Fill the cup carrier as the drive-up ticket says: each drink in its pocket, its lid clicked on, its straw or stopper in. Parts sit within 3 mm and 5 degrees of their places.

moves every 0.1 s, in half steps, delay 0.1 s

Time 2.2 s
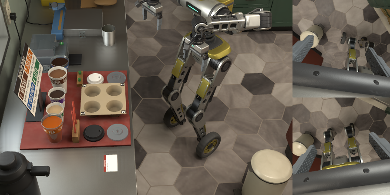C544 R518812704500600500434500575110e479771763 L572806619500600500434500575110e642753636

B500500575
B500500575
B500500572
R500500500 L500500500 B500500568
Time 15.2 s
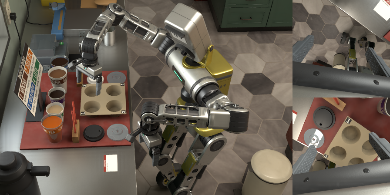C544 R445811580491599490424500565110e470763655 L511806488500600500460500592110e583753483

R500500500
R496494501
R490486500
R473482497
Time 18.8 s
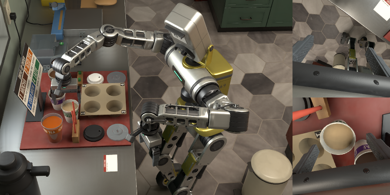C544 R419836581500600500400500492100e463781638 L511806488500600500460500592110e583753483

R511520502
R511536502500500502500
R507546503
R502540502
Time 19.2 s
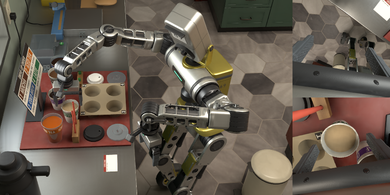C544 R421841581500600500400500493100e462783640 L511806488500600500460500592110e583753483

R500526500e500504500
R500512500
hold
hold
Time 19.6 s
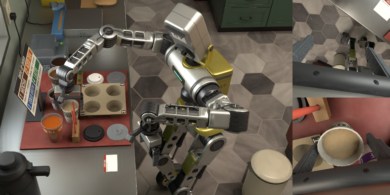C544 R421846581500600500400500493100e462784640 L511806488500600500460500592110e583753483

R500500500500500500479
hold
hold
R500500500500500500496
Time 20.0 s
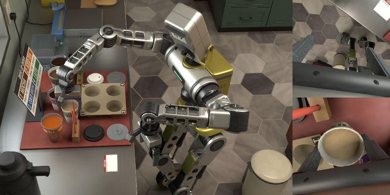C544 R421846581499600500400499492081e462784640 L511806488500600500460500592110e583753483

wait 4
R500488500
R500474500
R500450500
R502430502
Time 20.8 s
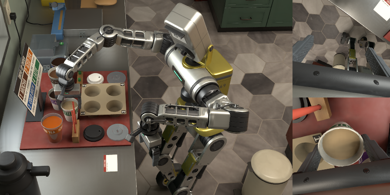C544 R421841581500600500400500493081e463782640 L511806488500600500460500592110e583753483

R509412506
R519404513e514452518
R531414525e515452536
R544434537e514462554
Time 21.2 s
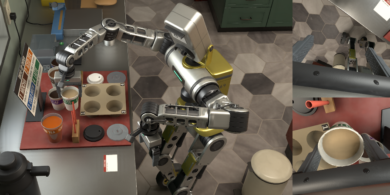C544 R425822584499600500400499492081e465772644 L511806488500600500460500592110e583753483

R558458548e514476575
R572478558e516486586
R579498562e519496592
R581514564e521506590
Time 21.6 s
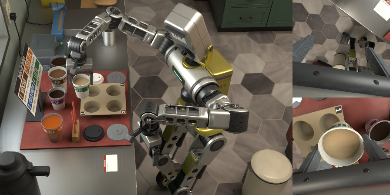C544 R440817596499600500400499492081e469769662 L511806488500600500460500592110e583753483

R579526564e522516585
R577534563e525520581
R577540561e529522576
R574544559e530528572
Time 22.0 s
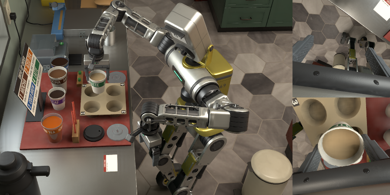C544 R457824610499600500400499492081e474773680 L511806488500600500460500592110e583753483

R567540551e528528560
R555534543e525524548
R538524529
R522514518
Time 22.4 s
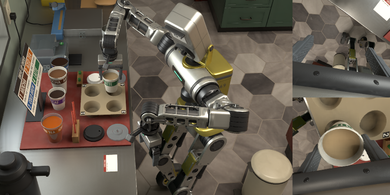C544 R469831619499600500400499493081e480778691 L511806488500600500460500592110e583753483

R510506508
hold
hold
hold
R500506498498500500500
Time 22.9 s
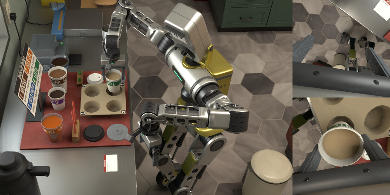C544 R470832620500600500400500493081e480779692 L511806488500600500460500592110e583753483

R500518498
R502536500500500502500
R502548500
R500544500
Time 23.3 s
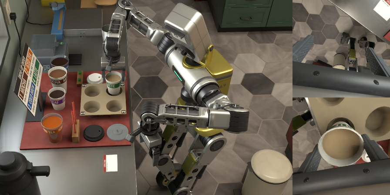C544 R470838620499600500400499492081e480782692 L511806488500600500460500592110e583753483

R500534500
R500524500
R500516500
R500506500
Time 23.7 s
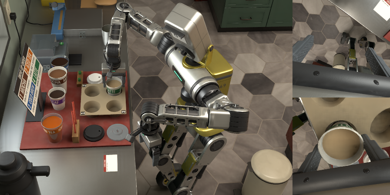C544 R470845620499600500400499493081e479784692 L511806488500600500460500592110e583753483

hold
hold
R500504500500500500518
hold
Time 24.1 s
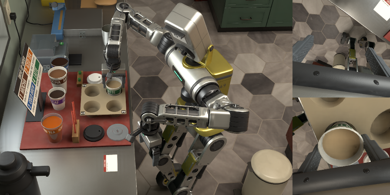C544 R470846620499600500400499493096e479784692 L511806488500600500460500592110e583753483

hold
hold
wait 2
R500486502
R498468502
